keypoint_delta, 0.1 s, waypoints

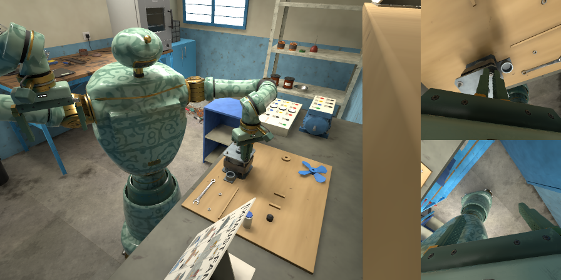R -392 317 497, 0 100 0, -86 0 -51, 110. L 149 511 657, 1 100 0, -92 1 -40, 9. Base. Camera 633, 2 56 83, 100 -3 0

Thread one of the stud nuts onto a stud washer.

R499500500 L500502500504499519497499480
